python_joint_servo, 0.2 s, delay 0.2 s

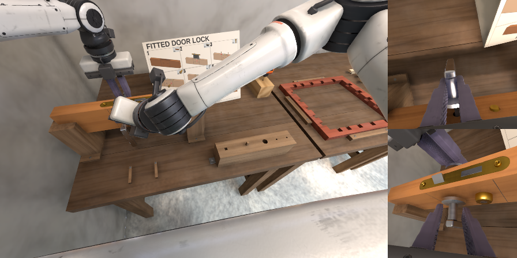R joints 106 9 -112 115 -141 50 145, 458 141 176, 55 54 -63, 2 -77 -64, 35. L joints 107 20 -119 64 116 -77 39, 584 163 147, 0 -1 -100, 3 -100 1, 17. Torso joints 358. Base. Head -10 53. Camera 143 -12 518, 59 -10 -80, -17 -99 0
right.servo_j([1.845, 0.164, -1.953, 2.006, -2.460, 0.871, 2.536])
right.gripper.move(0.035)
left.servo_j([1.875, 0.340, -2.081, 1.111, 2.021, -1.350, 0.680])
left.gripper.move(0.017)
torso.move(0.358)
base.move(0.000, 0.000, 0.000)
head.move(-0.168, 0.928)

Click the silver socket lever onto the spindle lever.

right.servo_j([1.807, 0.126, -1.975, 1.920, -2.482, 0.831, 2.526])
left.servo_j([1.872, 0.338, -2.081, 1.106, 2.021, -1.350, 0.678])
left.gripper.move(0.001)
torso.move(0.359)
